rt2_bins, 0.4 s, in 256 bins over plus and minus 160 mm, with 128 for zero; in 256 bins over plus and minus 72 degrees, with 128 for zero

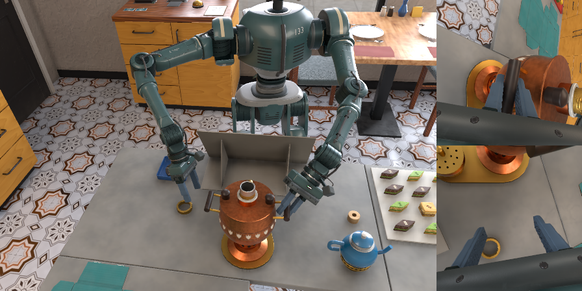R 522 -372 159, 36 21 -91, 89 -37 27, 76. L 677 -98 199, 38 -66 -65, -21 -75 63, 18. Base. Camera 1319 -301 1024, -76 3 -64, 8 100 -5

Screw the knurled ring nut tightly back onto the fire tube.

0 108 115 101 101 140 198 80 128 128 128 128 128 128 255 128 128 128
